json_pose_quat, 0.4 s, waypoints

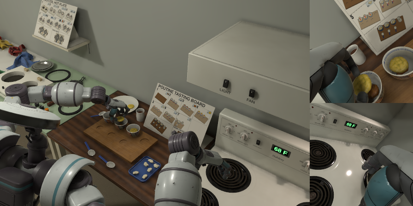R 341 -639 327, -1 0 -100, 63 -78 0, 119, tips 21 -14 152, 30 130 154, 6 130 155. L 770 27 93, 0 0 -100, -91 41 0, 24, tips 25 -27 133, 25 -88 135, 9 -54 83. Camera -455 -780 1248, 74 34 -58, 41 -91 -1
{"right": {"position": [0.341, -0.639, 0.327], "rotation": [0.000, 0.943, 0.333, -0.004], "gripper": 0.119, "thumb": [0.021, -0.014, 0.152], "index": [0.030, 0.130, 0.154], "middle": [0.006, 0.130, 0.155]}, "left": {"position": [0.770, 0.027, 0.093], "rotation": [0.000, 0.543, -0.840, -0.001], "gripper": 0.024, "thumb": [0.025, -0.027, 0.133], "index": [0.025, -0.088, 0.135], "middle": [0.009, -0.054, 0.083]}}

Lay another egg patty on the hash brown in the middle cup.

{"right": {"rotation": [0.000, 0.942, 0.335, 0.000]}, "left": {"position": [0.769, 0.027, 0.075], "gripper": 0.009, "thumb": [0.025, -0.030, 0.132], "index": [0.025, -0.085, 0.134]}}
